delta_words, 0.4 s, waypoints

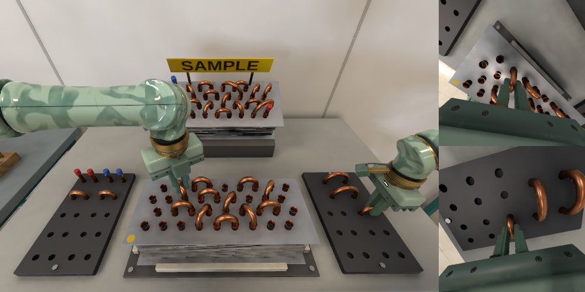R 418 479 299, 0 100 0, -1 0 100, 12. L -90 368 289, 1 100 1, 86 -1 50, 12. Base. Head 0 41. Camera 525, 0 65 76, 100 0 0

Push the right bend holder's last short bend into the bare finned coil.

R left 1 up 41 tipnear 1 ccw 1 close 12 L left 1 up 11 tipleft 1 open 15 B500501500
